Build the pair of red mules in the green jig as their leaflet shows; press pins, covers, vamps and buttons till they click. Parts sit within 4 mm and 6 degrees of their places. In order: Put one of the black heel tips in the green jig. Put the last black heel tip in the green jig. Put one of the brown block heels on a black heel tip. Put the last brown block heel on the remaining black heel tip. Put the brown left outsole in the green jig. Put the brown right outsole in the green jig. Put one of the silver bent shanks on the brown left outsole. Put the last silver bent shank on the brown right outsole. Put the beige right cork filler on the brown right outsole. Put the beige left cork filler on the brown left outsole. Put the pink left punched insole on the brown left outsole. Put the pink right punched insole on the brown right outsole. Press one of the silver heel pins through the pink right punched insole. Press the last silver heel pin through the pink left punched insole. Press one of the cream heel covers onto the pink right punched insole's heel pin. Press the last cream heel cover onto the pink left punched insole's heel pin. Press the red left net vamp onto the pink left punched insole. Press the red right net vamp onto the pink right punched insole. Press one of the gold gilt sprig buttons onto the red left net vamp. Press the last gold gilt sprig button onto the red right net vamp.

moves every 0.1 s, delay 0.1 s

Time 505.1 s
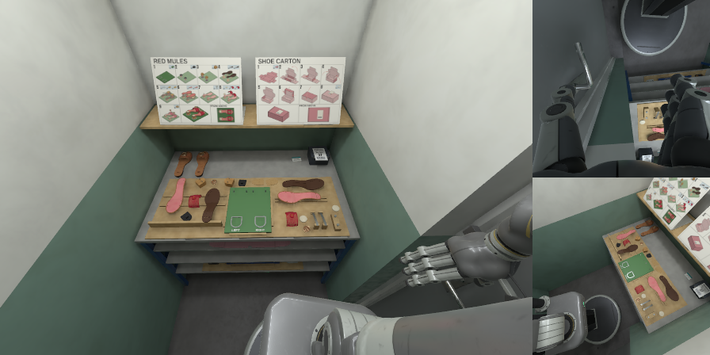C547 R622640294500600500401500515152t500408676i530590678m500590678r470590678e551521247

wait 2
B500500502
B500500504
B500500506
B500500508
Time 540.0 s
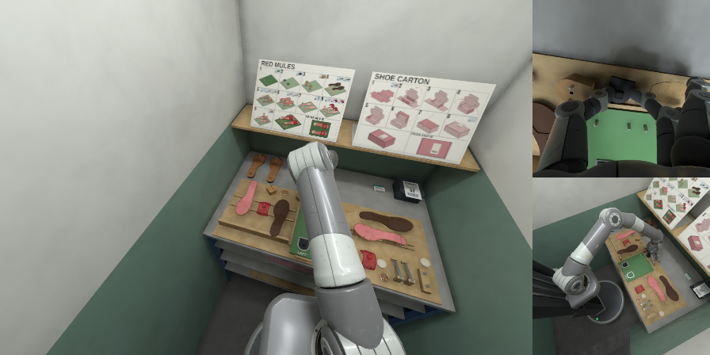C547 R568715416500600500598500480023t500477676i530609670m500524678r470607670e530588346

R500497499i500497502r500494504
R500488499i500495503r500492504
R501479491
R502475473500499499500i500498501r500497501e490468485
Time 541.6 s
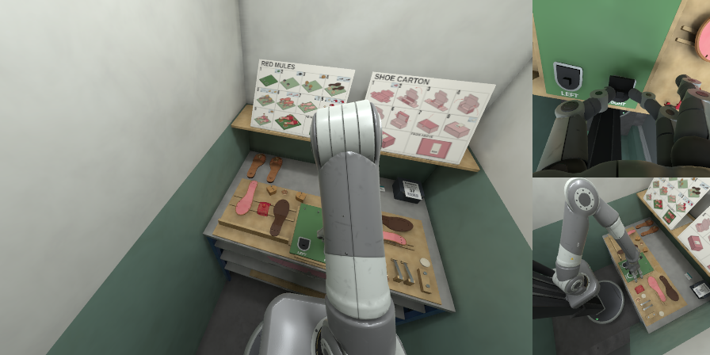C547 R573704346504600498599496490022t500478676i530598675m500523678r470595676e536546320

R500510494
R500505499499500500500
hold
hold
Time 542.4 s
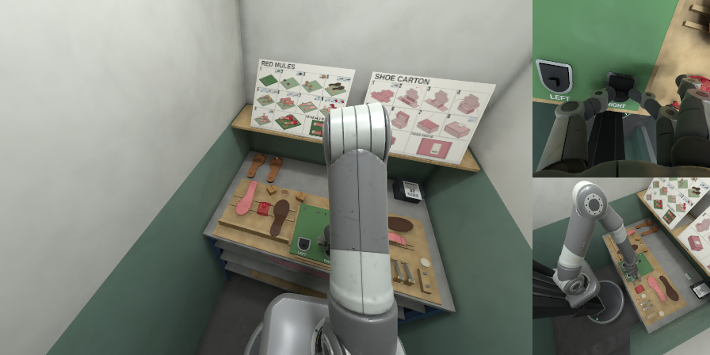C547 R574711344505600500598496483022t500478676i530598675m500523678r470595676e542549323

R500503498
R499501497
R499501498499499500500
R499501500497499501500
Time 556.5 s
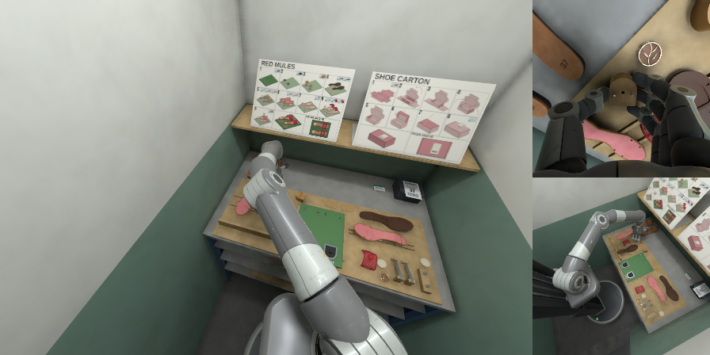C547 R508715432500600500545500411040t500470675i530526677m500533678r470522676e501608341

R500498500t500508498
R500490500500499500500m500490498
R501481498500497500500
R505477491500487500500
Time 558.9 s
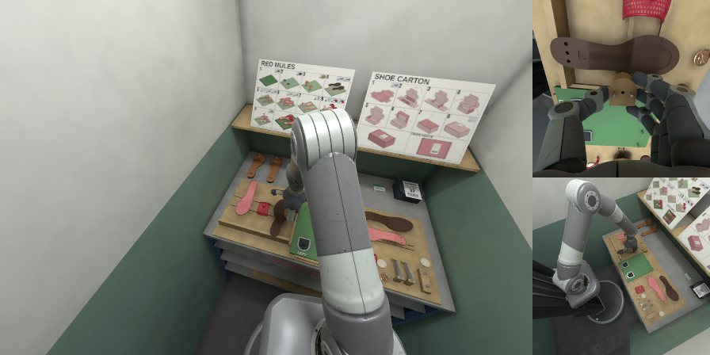C547 R533701380499600502511498599039t500470675i530526678m500532679r470521676e531550323

R511498475500465500500
R512497476500465500500
R512498476499466501500
R512499476499466501500
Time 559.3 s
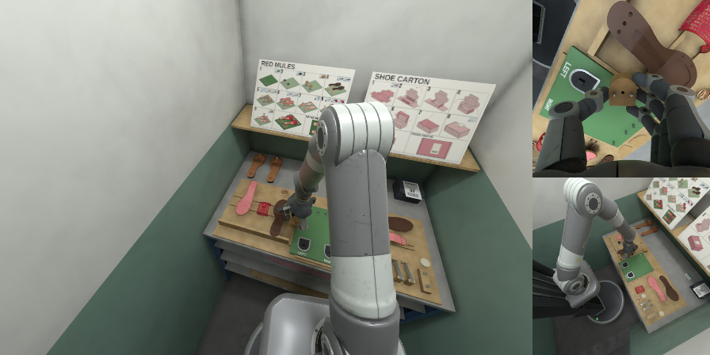C547 R538700370498600502458498591039t500470675i530526678m500532679r470521676e541545319

R512498476499465500500
R511498476500466500500
R510499478500468501500
R509505481499473500500
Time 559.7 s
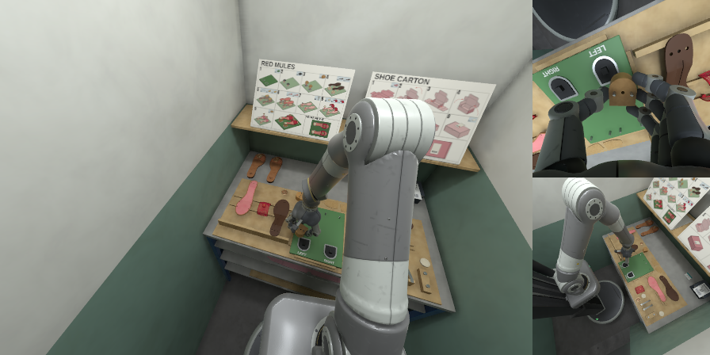C547 R543700360498600500421498562039t500470675i530526678m500532679r470521676e549542316

R507510485499479500500
R504513491500487500500
R502513496500495500500
R501508499t500510498i500494499m500487497r500500501
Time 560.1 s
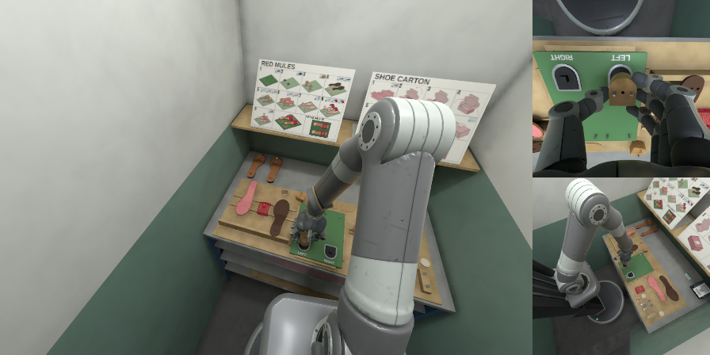C547 R546703353497600499405498532039t500470675i530526678m500532679r470521676e554543316

R500502500500500500500t500508498i500495499m500488497r500502501
hold
Rr500501500
Ri500496499m500489497
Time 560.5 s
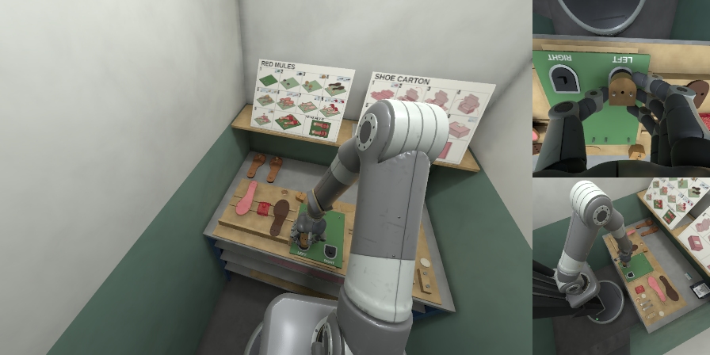C547 R546705353497600499405498531040t500469676i530526678m500532679r470522677e554544318

R500503500500499500500
R500505500
R500505500
R500505500500499500500
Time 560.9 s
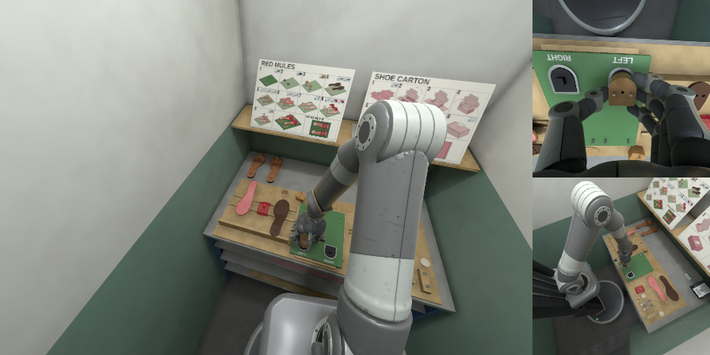C547 R546707353497600499405498530040t500469676i530526678m500532679r470522677e554546319

R500505499
R500506500
R500506500
R500505500
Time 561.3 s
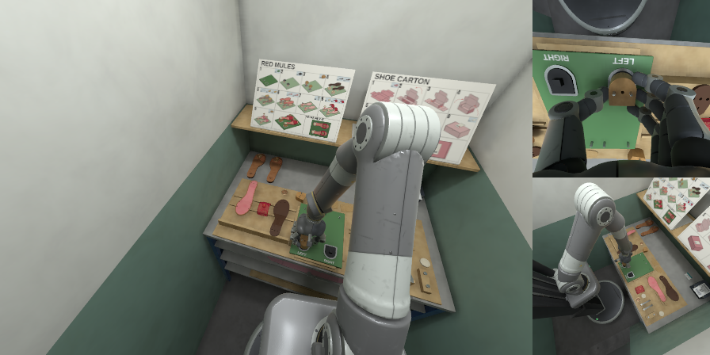C547 R546709353497600499405498530040t500469676i530526678m500532678r470522677e554548321

R500504500
hold
hold
Rt500507498m500490498
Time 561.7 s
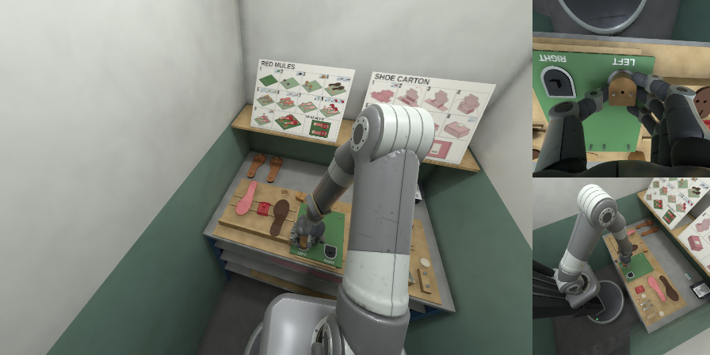C547 R546711353497600499405498530040t500469676i530526678m500532678r470522677e554548322

Rt500503499i500498499m500496499
Rt500499500i500501500m500501500
Rt500498500i500502500m500502500r500502500
Rt500497500i500503500m500503500r500504500
Rt500496500i500504500m500504500r500505500
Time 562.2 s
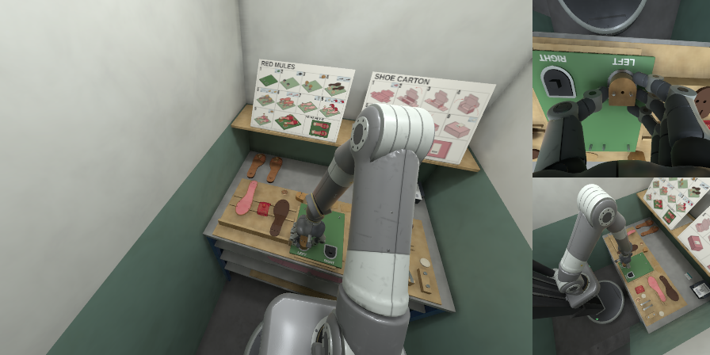C547 R546711353497600499405498530044t500467676i530527678m500534679r470523677e554548322

Rt500492500i500510500m500507500r500512501
Rt500494500i500509500m500503500r500512501
hold
Ri500503500
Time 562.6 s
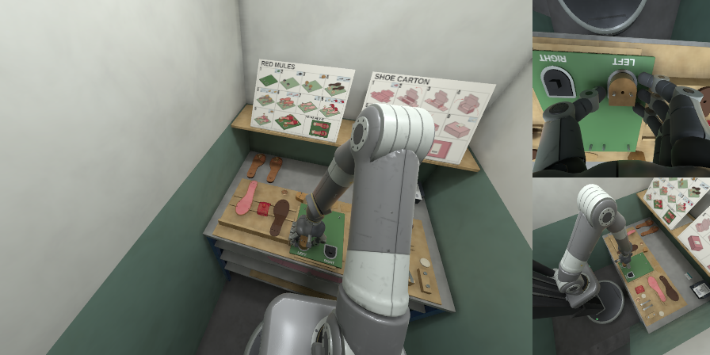C547 R546711353497600499405498530056t500460676i530537678m500539679r470536678e554548322

hold
R500493500r500501500
R500484501500501500500e499489488
R501478510500508500500e497488486
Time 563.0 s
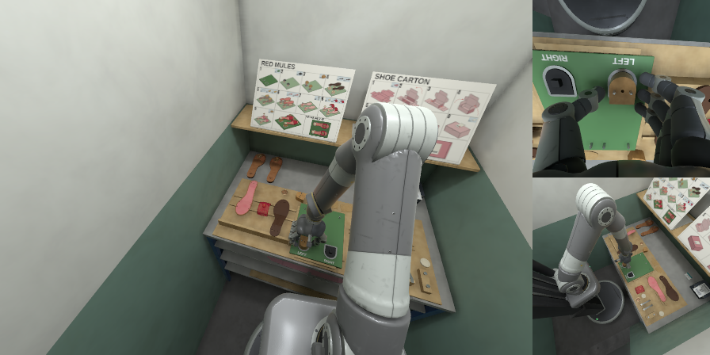C547 R546707353497600499405498530056t500460676i530538678m500539679r470538678e554546319

R501476522500517500500e496490489
R502483533500525500500e493498498
R503493539500530500500
R503497542500532499500
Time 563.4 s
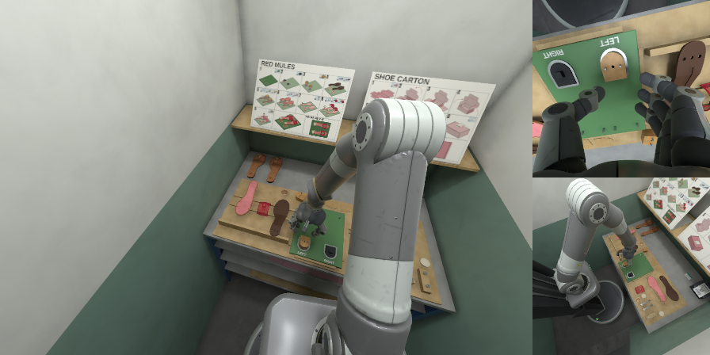C547 R547700367497600500421498562056t500460676i530538678m500539679r470538678e551545318

R503498542500532499500
R503498541500532500500
R503498541500532500500
R503498541500532499500
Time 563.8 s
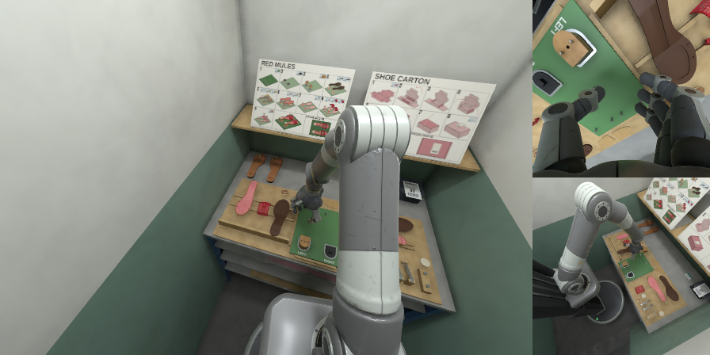C547 R548699385498600500461499592056t500460676i530538678m500539679r470538678e545551325

R503498541500532499500
R503498541500532499500
R503498541500532499500
R503499540501531499500
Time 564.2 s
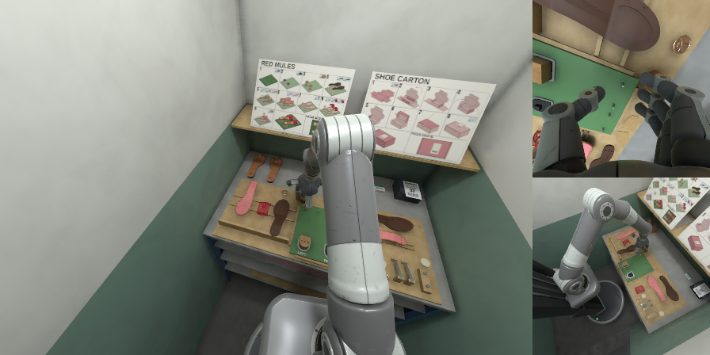C547 R549698404500600500511500599056t500460676i530538678m500539679r470538678e538561333

R502500538501529499500
R502504532500525500500
R502510525500519500500
R502513515501512500500
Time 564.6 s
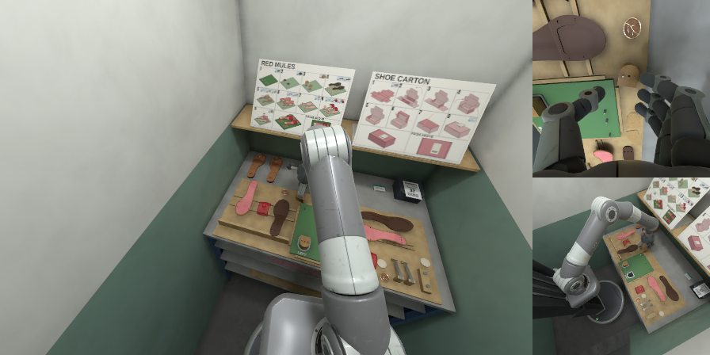C547 R550700418500600499548501588056t500460676i530538678m500539679r470538678e534573340

R501512506501505500500
R501507502
R500503500
hold
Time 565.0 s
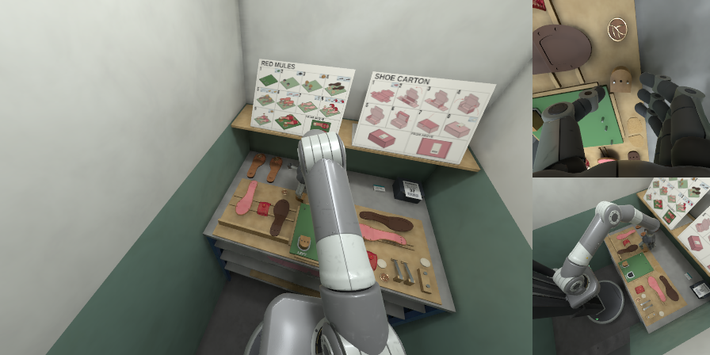C547 R551703420500600499552500586056t500460676i530538678m500539679r470538678e534576342

hold
R500509500
R500518500
R500521499500499500500
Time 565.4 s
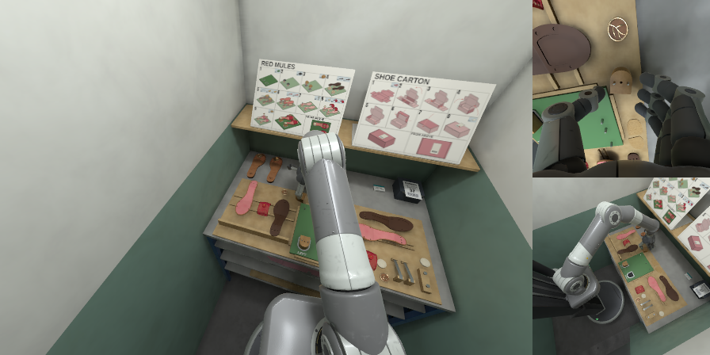C547 R550707420500600500551500586056t500460676i530538678m500539679r470538678e534579343

R500519499
R500515500
R500512500
R501507500
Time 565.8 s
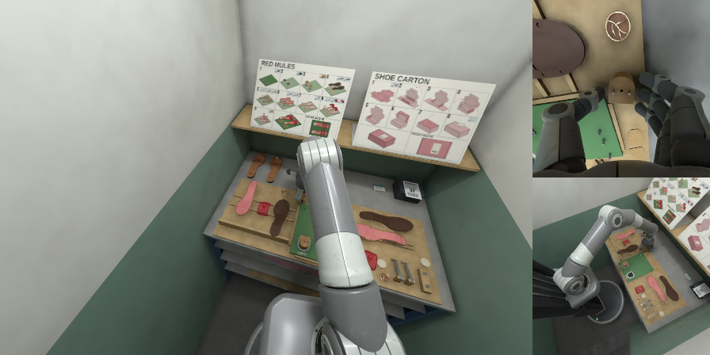C547 R550714420500600500551500586056t500460676i530538678m500539679r470538678e535582344

hold
hold
Rt500504500i500496500m500495499r500497500
Rt500511500i500488500m500488499r500489500
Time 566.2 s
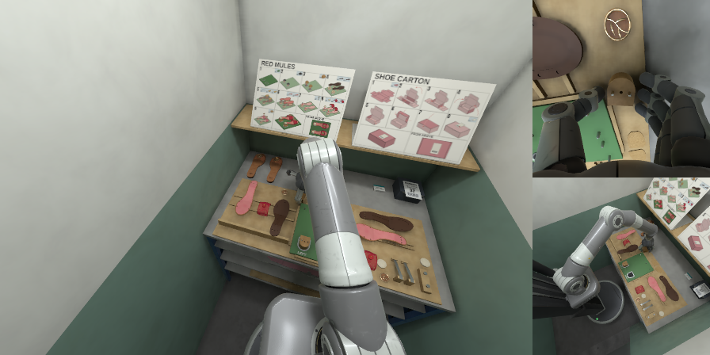C547 R550715420500600500551500586054t500460676i530538678m500538678r470537678e535583345

Rt500503500i500498500m500498500r500499501
Rt500502500i500498500m500498500r500499500
Ri500495500r500495500
Ri500495500r500495500
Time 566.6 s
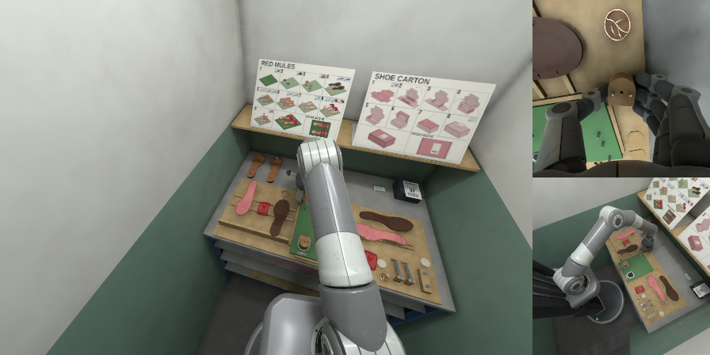C547 R550715420500600500551500586045t500465676i530531678m500533678r470532678e535583345

Ri500495500r500495500
Rt500504500i500499500m500497500r500499500
Rt500510498i500497499m500494499r500497499
Rt500515496i500494498m500492498r500495498
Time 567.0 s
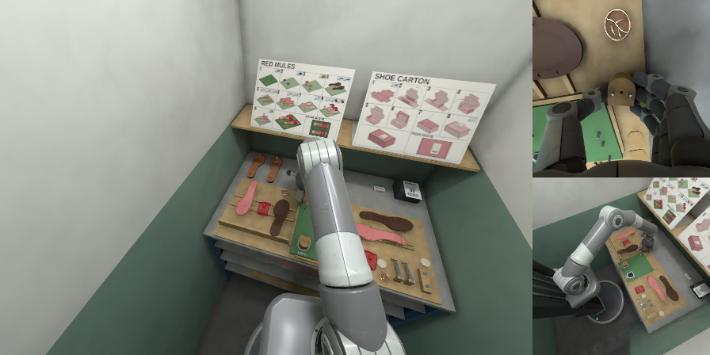C547 R550715420500600500551500586042t500467676i530527678m500532678r470528678e535583345

Rt500514496m500491498r500495498
Rt500513496i500493498m500489497r500495499
Rm500488498
Rt500507498i500495499m500490498r500500501
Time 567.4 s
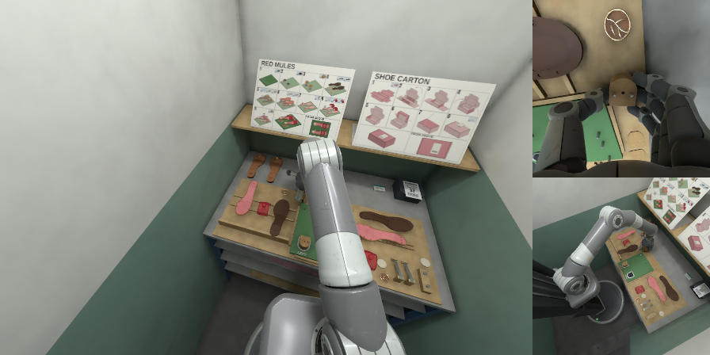C547 R550715420500600500551500586040t500470675i530526678m500533678r470522676e535583345

hold
R500498499
R500490499
R501480496500497500500
R506475482501487500500
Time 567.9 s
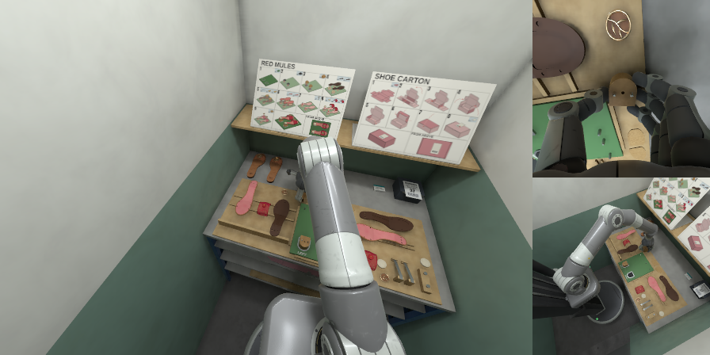C547 R551711419500600500549500587040t500469675i530526678m500533678r470523677e535579343

R511476466501477500500
R514483454500470500500t500509498m500489498
R515492449499466500500t500511497i500494498m500488497r500499499
R516496448499464501500t500512497i500493498r500498499
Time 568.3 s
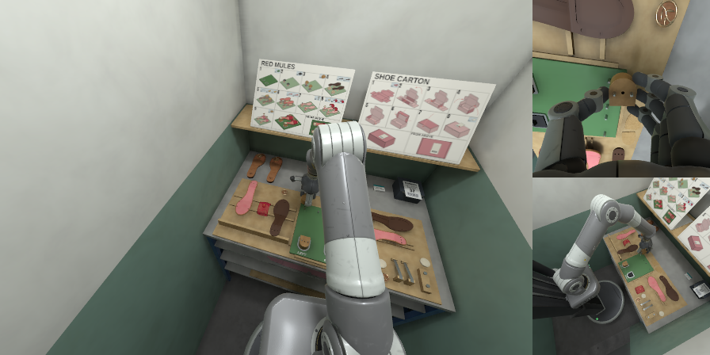C547 R556703400500600501507499600040t500469675i530526678m500533678r470522677e543561334

R517496448500464501500m500488497
R517496447500464501500t500513497m500487497
R516496447499465500500
R517496447499465500500
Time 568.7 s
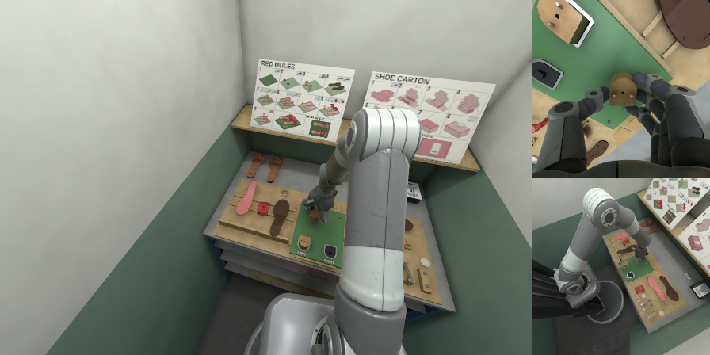C547 R564702377499600502454498589040t500470675i530526677m500533678r470521676e556549323

R517496447499464501500
R517495449499465501500
R516497452499467500500
R512503458499472500500
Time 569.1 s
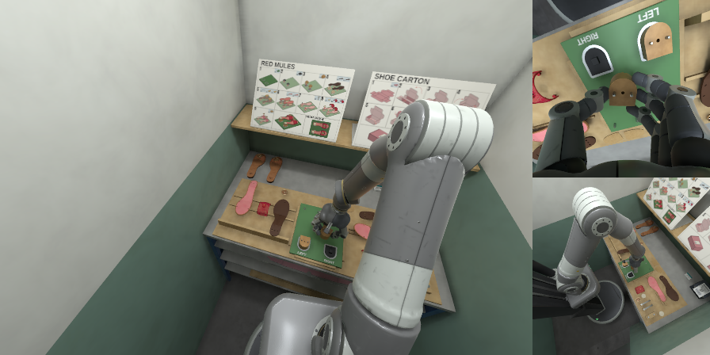C547 R571700354498600501414498552040t500470675i530526677m500533678r470521676e567542311

R509509467499478501500
R507512481499487501500
R503513493499495500500
R500508498t500510497i500495499m500488497r500501500
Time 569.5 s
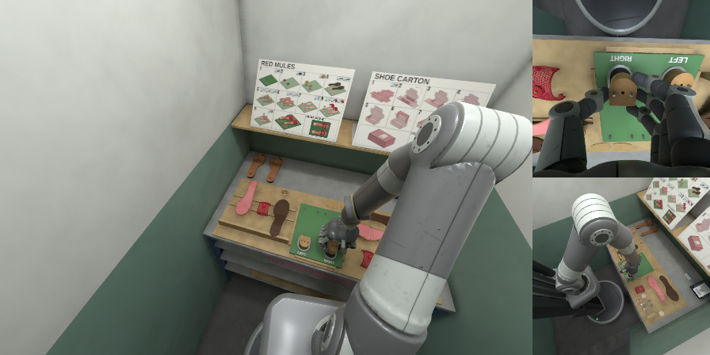C547 R574705344497600499405497531040t500470675i530526677m500533678r470521676e573543310

R500502500t500508498m500489498r500502501
hold
Ri500495499
Rm500489497
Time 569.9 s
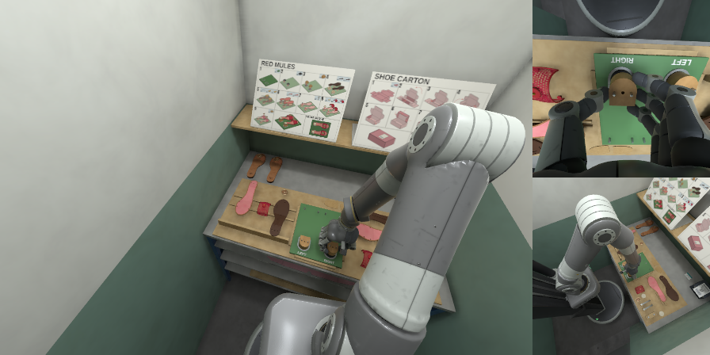C547 R574705344497600499405498531040t500469676i530526678m500533679r470523677e573543311

R500502500
R501505500501499500500
R502506500
R502505500
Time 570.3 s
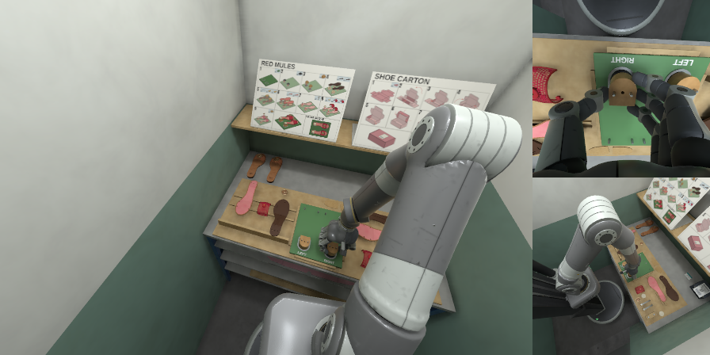C547 R575707344497600500405497530040t500469676i530526678m500532678r470523677e574545312

R501505500
R500505500
R500505500
R500505500
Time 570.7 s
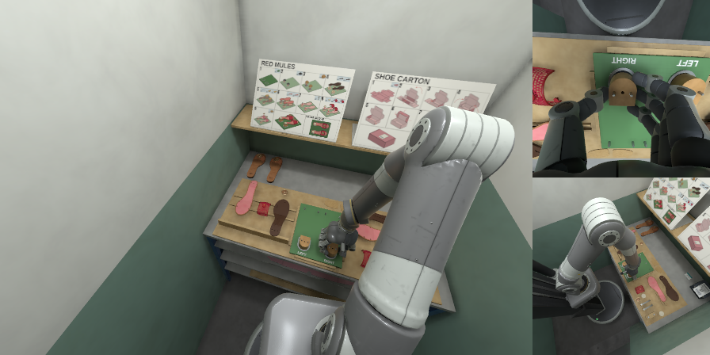C547 R575709344497600500405497530040t500469676i530526678m500532678r470523677e574546314

R500505500500499500500
hold
hold
hold
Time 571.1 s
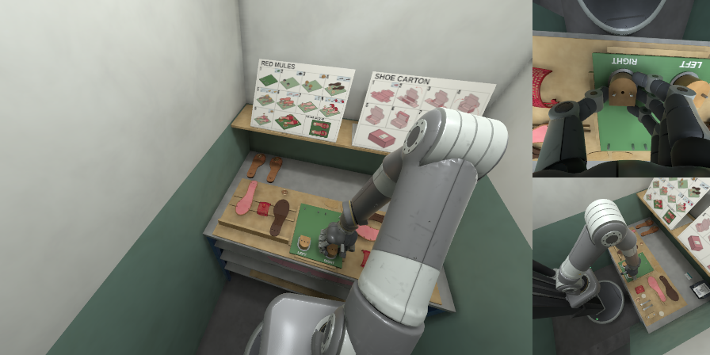C547 R575711344497600500405497530040t500469676i530526678m500532678r470523677e574547315

Rt500507498i500497499m500491498
Rt500503499i500499500m500496499
Rt500499500i500501500m500501500
Rt500498500i500502500m500502500r500502500
Rt500497500i500503500m500503500r500504500
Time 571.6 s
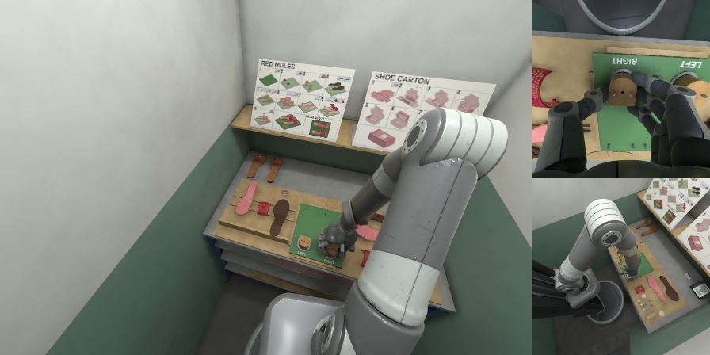C547 R575711344497600500405497530043t500468676i530527678m500534679r470523677e574547315

Rt500496500i500504500m500504500r500505500
Rt500492500i500510500m500507500r500512501
Rm500504500r500512501
Rm500501500
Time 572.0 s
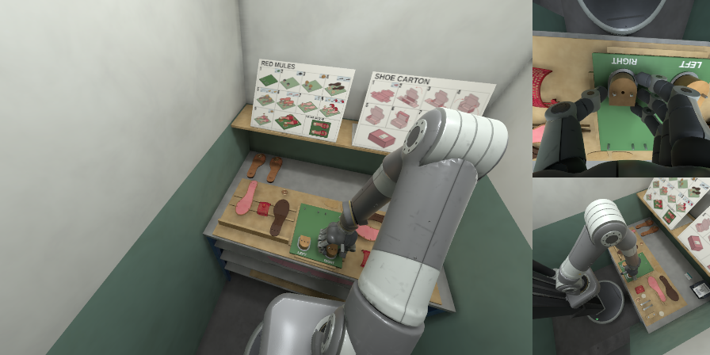C547 R575711344497600500405497530054t500462676i530534678m500539679r470532678e574547315

Rt500498500
Rr500502500
R500494500
R501484500500501500500t500502500i500498500m500498500r500499500e497489488
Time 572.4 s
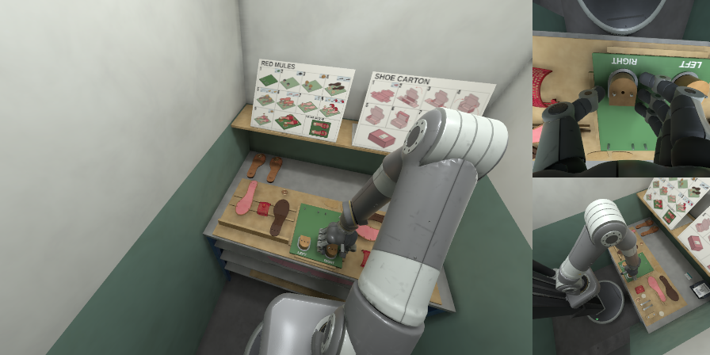C547 R575710344497600500405497530056t500460676i530538678m500539679r470538678e574546314

R511477506499507501500t500505500i500495500m500494500r500495500e500487483
R524474515498516501500i500495500e504490484
R538481524498524501500t500505500i500495500m500494500r500495500
R547492530497530501500t500505499m500497499r500498500
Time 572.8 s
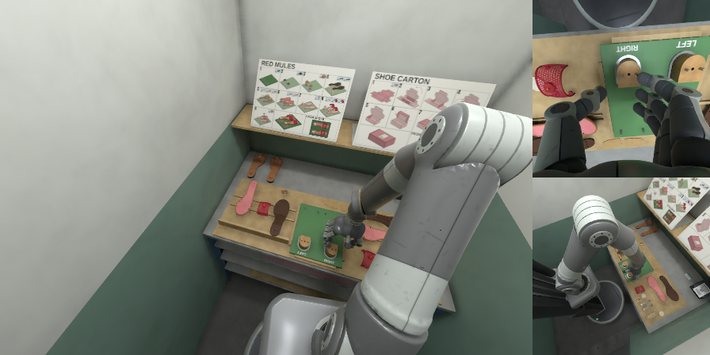C547 R585699351496600499414497550046t500464676i530533678m500534679r470533678e576542308

R550499532496533502500t500501500i500499500
R551499533497533502500t500501500m500499500r500499500
R551498532498533502500
R552498532498533502500
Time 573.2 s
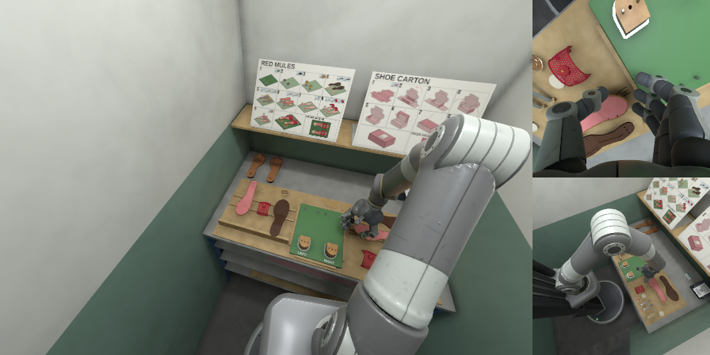C547 R607699365491600497450498587042t500466676i530532678m500532678r470532678e584552314

R551499532499533502500
R551499532499532502500
R550498531500532502500
R548499530500531502500
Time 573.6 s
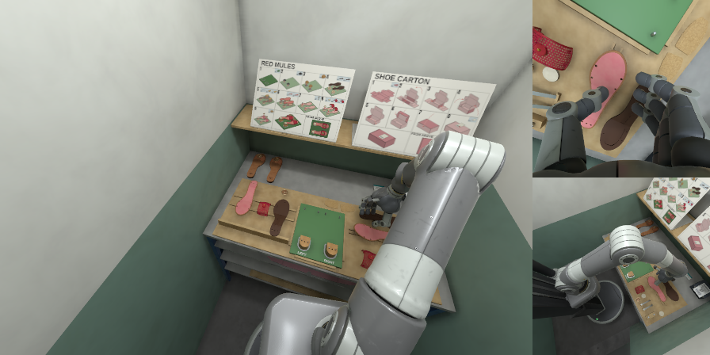C547 R630698379486599500499500600042t500466676i530532678m500532678r470532678e592565321

R541503525500526502500
R532510520501521502500
R520513513502513501500
R509513505501505499500
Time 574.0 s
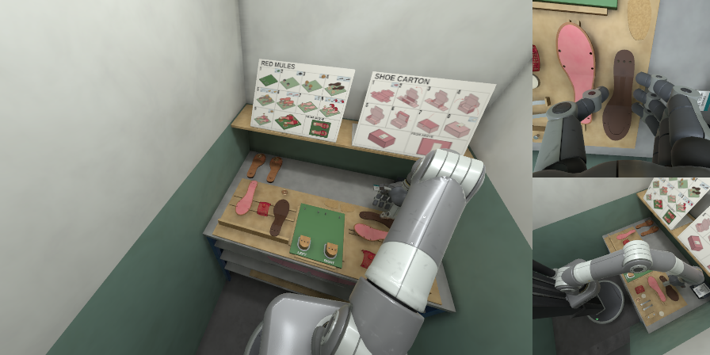C547 R643701388483598504529501596042t500466676i530532678m500532678r470532678e598576325

R503509501501502499500
hold
R500500500
hold
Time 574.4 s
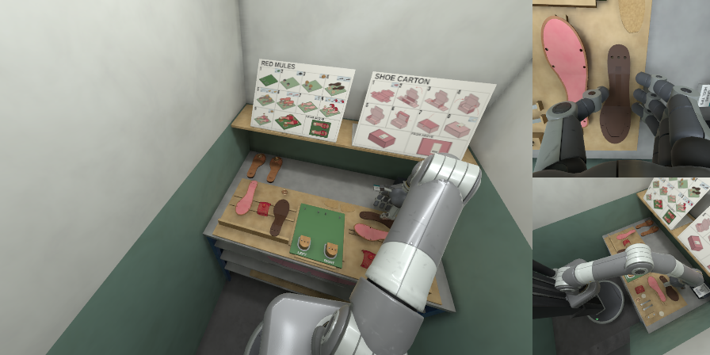C547 R645704388484599506532500595042t500466676i530532678m500532678r470532678e600580325

hold
hold
R500506500500499500500
R500513500
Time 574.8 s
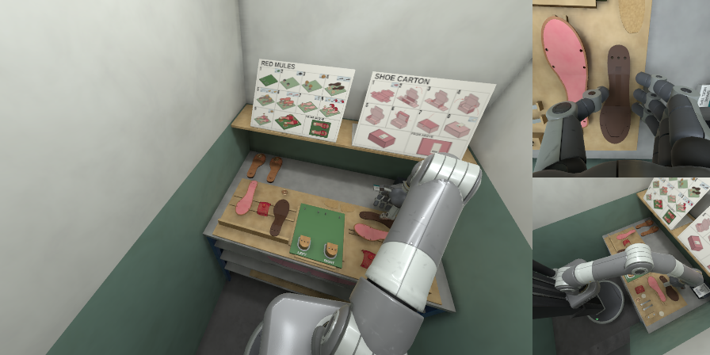C547 R645704389484599506532500595042t500466676i530532678m500532678r470532678e600580326

R499518500500498500500
R499519499
R500515499
R500510500
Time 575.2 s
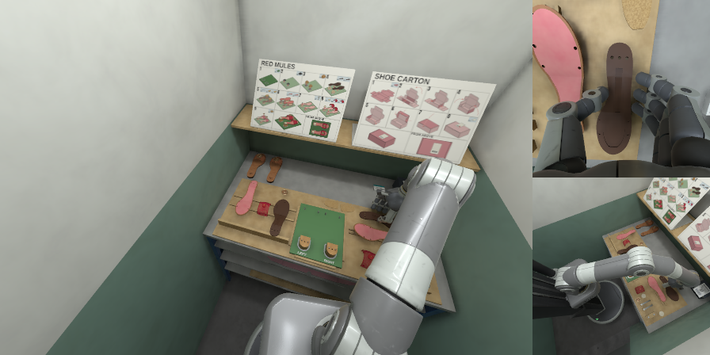C547 R644711388484599505530500595042t500466676i530532678m500532678r470532678e601584327

hold
hold
Rt500504500i500496500m500495500r500496500
Rt500511500i500488500m500488500r500488500
